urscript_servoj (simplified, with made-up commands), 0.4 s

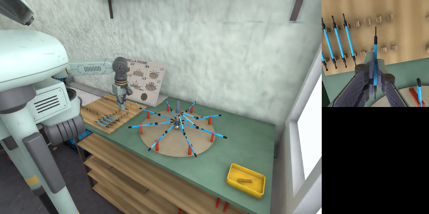R joints -77 104 79 127 79 96 50, 598 112 98, 3 15 -99, 98 -19 0, 3. Torso joints 597. Base. Camera 25 -530 562, 73 48 -50, 54 -84 -1
servoj([-1.3503, 1.8102, 1.3784, 2.2089, 1.3830, 1.6739, 0.8807])
rq_move(248)
set_torso([0.597])
set_base([0.000, 0.000, 0.0000])

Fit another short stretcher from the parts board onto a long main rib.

servoj([-1.0907, 1.7826, 1.3516, 2.0340, 1.3111, 1.6771, 1.1695])
rq_move(255)
set_base([0.000, 0.000, -0.0001])
